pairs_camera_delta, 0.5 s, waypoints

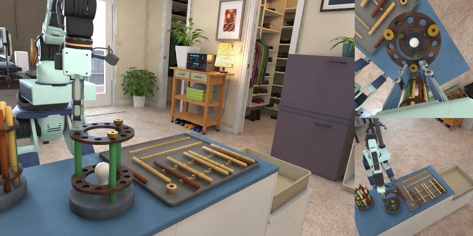R -259 5 664, -13 94 31, 28 33 -90, 33. Base. Camera 1131, 7 -96 -25

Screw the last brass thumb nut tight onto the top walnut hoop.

position x=-1 y=+0 z=+0 rotation rx=+8.8 ry=-60.5 rz=-19.7 | base forward=+0 left=+0 turn_left=+0.0
